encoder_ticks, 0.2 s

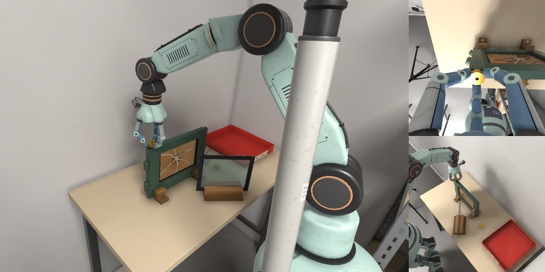R joints -31 26 89 -5 58 134, 452 272 1010, 0 0 -100, -18 -98 0, 24, tips 0 -20 146, 17 11 146, -18 10 146. Torso joints 274. Base. Camera -271 521 1450, 75 -47 -46, -48 -87 11
1696,2349,3055,1992,2713,3567,24,0,-20,146,17,11,146,-18,10,146,274,0,0,2048

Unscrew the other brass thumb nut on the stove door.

1698,2348,3054,1998,2715,3227,8,0,-6,139,-3,-2,134,2,-1,135,274,0,0,2048
